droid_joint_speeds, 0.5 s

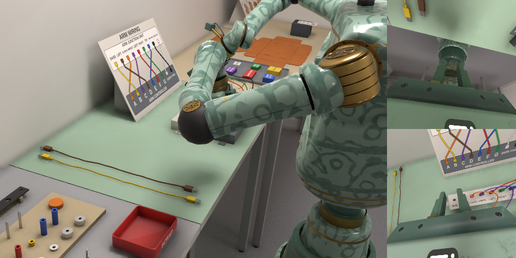R joints 110 44 -121 121 58 -75 -62, 547 -192 208, 71 0 -71, 0 -100 0, 27. L joints 70 20 -73 106 137 -134 -46, 345 50 152, -35 0 -94, 0 -100 0, 27. Torso joints 329. Base. Camera 54 1165 729, 30 -84 -45, -93 -37 7

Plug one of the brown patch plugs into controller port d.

[0.00, 0.01, 0.00, 0.00, -0.01, 0.01, 0.00, 0.76, 0.00, -0.01, 0.00, 0.00, 0.00, 0.00, 0.00, 0.76, 0.000, 0.044, 0.247, 0.004]
